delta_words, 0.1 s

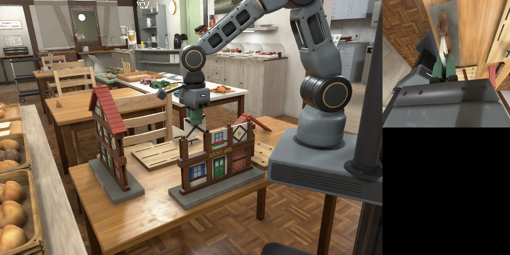R 1 258 796, 0 100 0, -53 0 85, 5. Base. Camera 521, -1 33 94, 100 4 0

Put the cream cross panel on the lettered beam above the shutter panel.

R down 5 close 5 B500500500
